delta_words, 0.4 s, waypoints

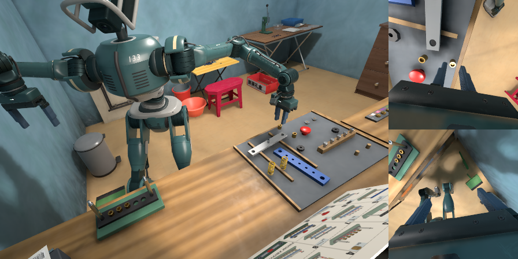R -577 312 538, 0 100 0, -100 0 7, 110. L 338 558 748, -1 100 0, -44 0 90, 30. Base. Camera 623, -8 60 80, 99 13 0

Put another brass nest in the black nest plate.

R right 0 L right 4 down 33 away 1 tipaway 0 B500500500
